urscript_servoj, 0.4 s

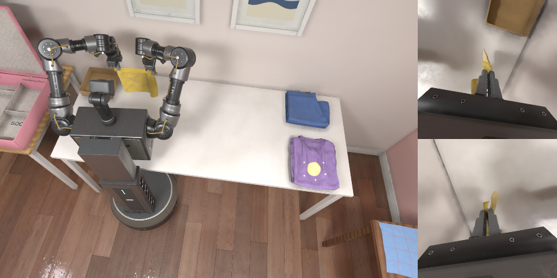R joints 144 20 -114 108 -71 41 89, 469 -156 1126, 11 -1 -99, -99 7 -11, 6. L joints 141 7 -113 96 -67 43 85, 488 59 1126, 10 -1 -99, 99 -7 10, 4. Torso joints 642. Base. Camera -659 -468 2344, 48 -2 -88, 2 -100 4
servoj([2.5133, 0.3417, -1.9956, 1.8791, -1.2344, 0.7091, 1.5561]) # right
rq_move(240) # right
servoj([2.4649, 0.1147, -1.9695, 1.6726, -1.1780, 0.7514, 1.4854]) # left
rq_move(246) # left
set_torso([0.642])
set_base([0.000, 0.000, 0.0000])

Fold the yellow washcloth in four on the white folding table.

servoj([2.5002, 0.3754, -1.9367, 2.0441, -1.1871, 0.7029, 1.7370]) # right
rq_move(239) # right
servoj([2.4399, 0.1621, -1.8901, 1.8454, -1.1701, 0.7172, 1.6208]) # left
rq_move(255) # left
set_base([0.000, 0.000, 0.0005])
